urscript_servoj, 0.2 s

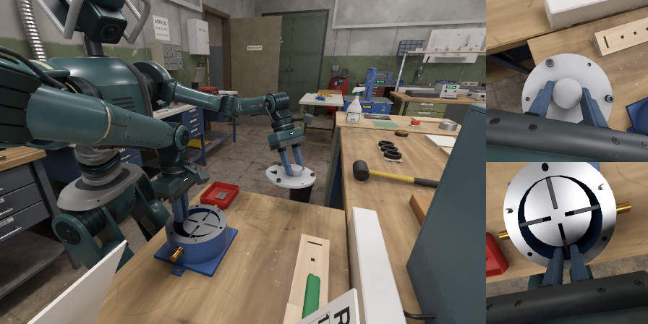R joints 108 48 -124 134 -96 67 95, 313 -177 84, 0 0 -100, -19 -98 0, 13. L joints 72 19 -66 77 -115 76 10, 601 23 142, 33 -32 -89, -67 -74 2, 43. Torso joints 440. Base. Camera 545 -623 443, -15 90 -40, 99 16 0
servoj([1.8767, 0.8387, -2.1602, 2.3410, -1.6780, 1.1751, 1.6547]) # right
rq_move(225) # right
servoj([1.2544, 0.3240, -1.1535, 1.3402, -2.0080, 1.3242, 0.1760]) # left
rq_move(155) # left
set_torso([0.440])
set_base([0.000, 0.000, 0.0000])

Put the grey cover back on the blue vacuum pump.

servoj([1.9231, 0.8568, -2.1247, 2.3559, -1.6103, 1.2120, 1.6345]) # right
servoj([1.2559, 0.3257, -1.1519, 1.3441, -2.0065, 1.3268, 0.1779]) # left
rq_move(178) # left
set_base([0.000, 0.000, 0.0003])
